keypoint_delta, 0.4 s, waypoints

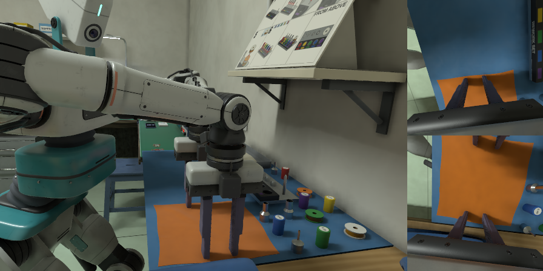R 43 313 444, 0 100 0, 98 0 22, 43. L 1 313 634, 0 100 0, 98 0 21, 43. Base. Camera 326, 1 21 98, 100 -4 0

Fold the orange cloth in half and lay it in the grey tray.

R500501500505500501495500499 L500501500492501498508500502 B500500500
